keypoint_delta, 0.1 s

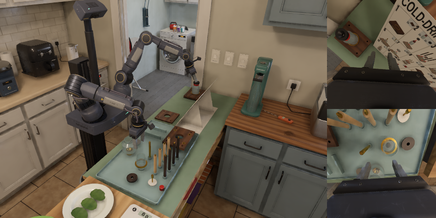R -120 803 971, 0 100 0, -45 0 -89, 63. L 264 711 1653, 41 91 7, 17 1 -99, 36. Base. Camera 1817, 1 51 86, 100 -2 0

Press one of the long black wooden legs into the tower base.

R500500500 L484494447498499486510500487 B500500500
